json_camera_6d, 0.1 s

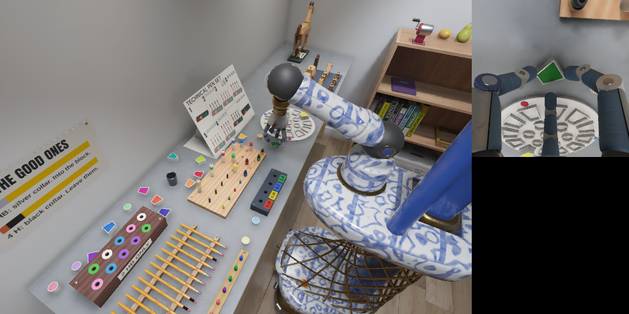R 182 -83 1182, -2 71 70, -57 -59 57, 40, tips 0 -28 146, 24 14 146, -24 14 146. Base. Camera 822, 2 -71 -70
{"arm": {"position": [0.182, -0.083, 1.182], "rotation": [-0.822, 0.387, -0.418, -0.569, -0.588, 0.574], "gripper": 0.040, "thumb": [0.000, -0.028, 0.146], "index": [0.024, 0.014, 0.146], "middle": [-0.024, 0.014, 0.146]}, "base": [0.000, 0.000, 0.000]}

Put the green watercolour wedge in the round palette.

{"arm": {"position": [0.183, -0.074, 1.194], "rotation": [-0.818, 0.391, -0.422, -0.575, -0.586, 0.572], "gripper": 0.041, "thumb": [0.000, -0.029, 0.146], "index": [0.025, 0.015, 0.146], "middle": [-0.024, 0.015, 0.146]}, "base": [0.000, 0.000, 0.000]}
